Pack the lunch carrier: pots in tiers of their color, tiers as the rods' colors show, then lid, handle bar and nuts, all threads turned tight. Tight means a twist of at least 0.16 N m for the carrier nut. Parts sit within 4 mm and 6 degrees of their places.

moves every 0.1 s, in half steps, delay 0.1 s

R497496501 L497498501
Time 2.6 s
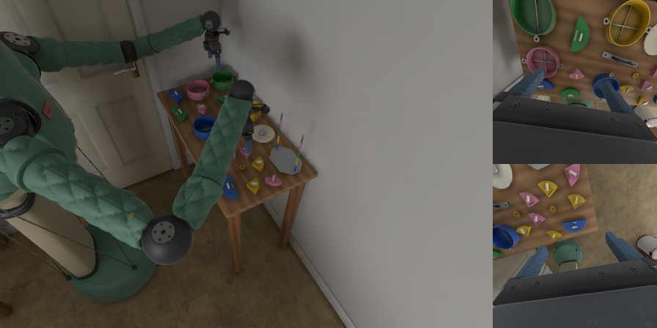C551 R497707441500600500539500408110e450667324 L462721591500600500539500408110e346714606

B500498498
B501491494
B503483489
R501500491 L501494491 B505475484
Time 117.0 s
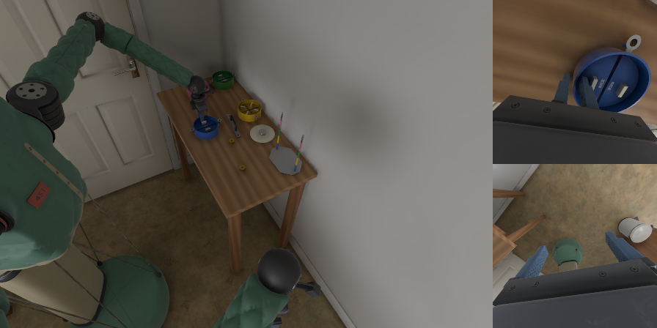C551 R515707300500600500505500400110e432668206 L443777547500600500546500411020e333660564

hold
L497494498500498500480
hold
L499496497500500500500
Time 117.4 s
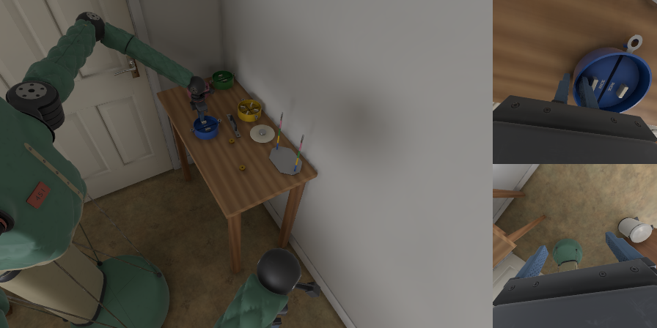C551 R515706300500600500505500400110e431668206 L443777547500600500547500412017e333660564

hold
hold
hold
L498484496498500499500
L498464496497500498500
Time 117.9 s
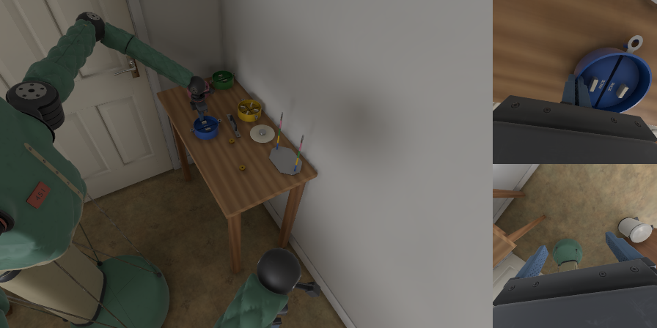C551 R515707300500600500505500400110e432668206 L443777547500600500547500412003e333660564

L499434497495500497500
L500406496495496497500
L501384494495486497500e473496498
Re512496511 L505376491497474498500e477498496
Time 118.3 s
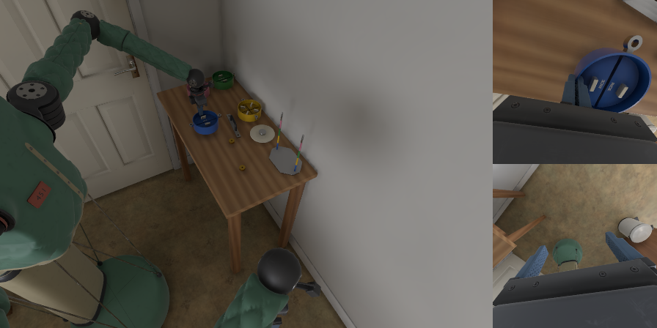C551 R515707300500600500505500400110e431668206 L444765547502600498548497412003e327658563

L511374488497466498500e485500498
L517378482495464497500
L522386478497464498500
L533384471498464499500
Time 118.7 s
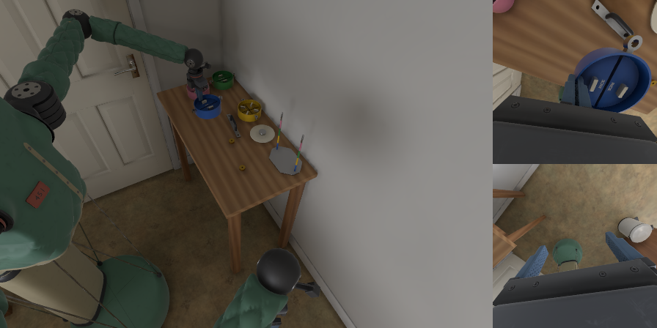C551 R515706300500600500505500400110e431668206 L446739545503600496567495426003e320658563

L545394459498464499500
L555406449498464499500
L568426438498464499500
L581446429498464499500
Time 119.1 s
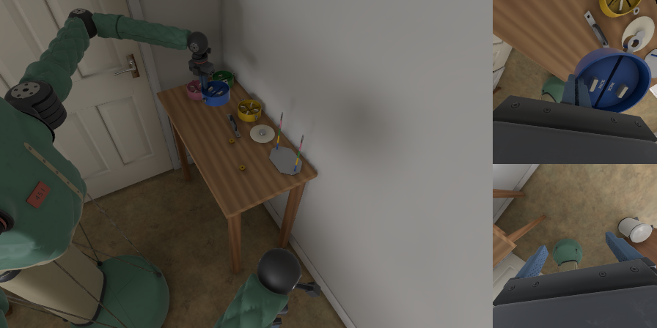C551 R515707300500600500505500400110e431668206 L456717537504600497585495447003e329657564

L585472425499464497500
Re508504507 L589488422499464497500e622492489
L587494421499464497500e623488483
L590492420499464497500
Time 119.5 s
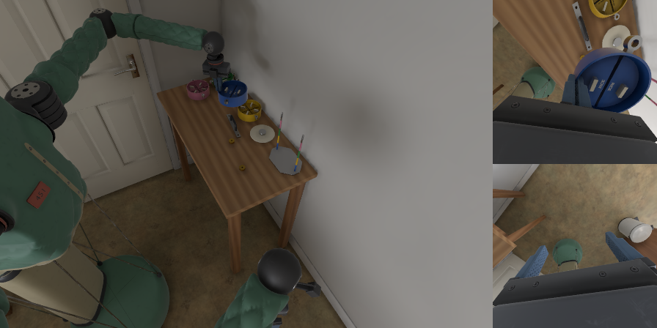C551 R516707300500600500505500400110e431668206 L474711521505600498596495473003e351656563

L587494421499464497500
L586494423499464497500
L588492424499464497500
L590492425501464498500e621492455
